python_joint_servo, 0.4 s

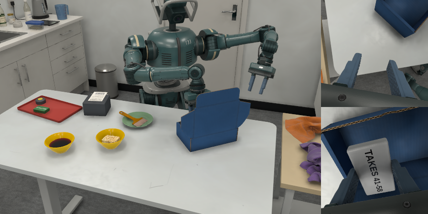R joints 88 14 -79 72 -103 93 -129, 569 -42 114, 18 2 -98, -9 100 0, 56. L joints 118 61 -111 97 -66 68 -22, 513 261 183, 26 -37 -89, -82 -58 1, 45. Torso joints 322. Base. Camera 1720 -515 811, -86 22 -46, 26 97 -2
right.servo_j([1.536, 0.243, -1.375, 1.254, -1.801, 1.627, -2.251])
right.gripper.move(0.056)
left.servo_j([2.064, 1.062, -1.932, 1.694, -1.151, 1.181, -0.391])
left.gripper.move(0.045)
torso.move(0.322)
base.move(0.000, 0.000, 0.000)

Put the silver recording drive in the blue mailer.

right.servo_j([1.459, 0.251, -1.418, 1.252, -1.851, 1.541, -2.253])
right.gripper.move(0.046)
left.servo_j([2.064, 1.064, -1.932, 1.695, -1.151, 1.181, -0.392])
